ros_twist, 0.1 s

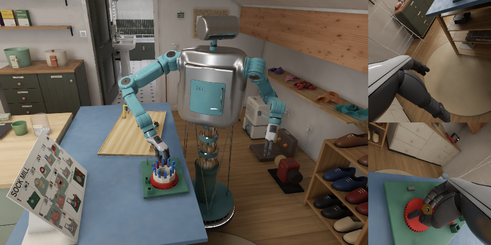R 457 -135 58, 1 -1 -100, 36 93 0, 25, tips 14 26 124, 24 66 125, 6 66 125. L 191 365 90, -14 -3 -99, -99 -5 14, 96, tips 15 12 123, 21 -106 124, 4 -106 125. Base. Camera 1375 310 794, -84 -30 -45, -34 94 1

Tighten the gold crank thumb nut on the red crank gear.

right_twist: {linear: {x: -0.003, y: 0.000, z: -0.005}, angular: {x: -0.01, y: -0.02, z: 1.43}}
right_gripper: {position: 0.028}
right_thumb: {thumb_x: -0.001, thumb_y: -0.011, thumb_z: 0.000}
right_index: {index_x: 0.000, index_y: 0.000, index_z: 0.000}
right_middle: {middle_x: 0.000, middle_y: 0.000, middle_z: 0.000}
left_twist: {linear: {x: 0.000, y: 0.000, z: 0.000}, angular: {x: 0.00, y: 0.00, z: 0.00}}
left_gripper: {position: 0.096}
left_thumb: {thumb_x: 0.000, thumb_y: 0.000, thumb_z: 0.000}
left_index: {index_x: 0.000, index_y: 0.000, index_z: 0.000}
left_middle: {middle_x: 0.000, middle_y: 0.000, middle_z: 0.000}
cmd_vel: {linear: {x: 0.000, y: 0.000}, angular: {z: 0.00}}
